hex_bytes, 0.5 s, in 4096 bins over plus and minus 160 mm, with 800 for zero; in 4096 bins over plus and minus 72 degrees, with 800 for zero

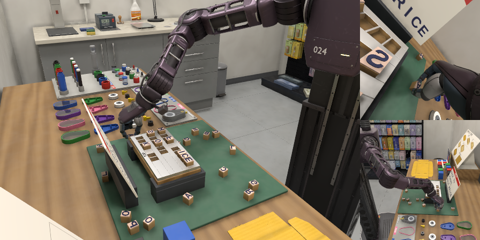R -156 460 780, -4 98 17, -96 1 -27, 6, tips 13 26 105, 13 53 105, 5 36 56, -8 34 51, -17 33 45. Base. Camera 491, 0 46 89, 100 0 0

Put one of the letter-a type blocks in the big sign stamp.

7C77586C07E37FD66DFFF80080080080080080080180E7F17F47FF7F07FC80E7F1800800800
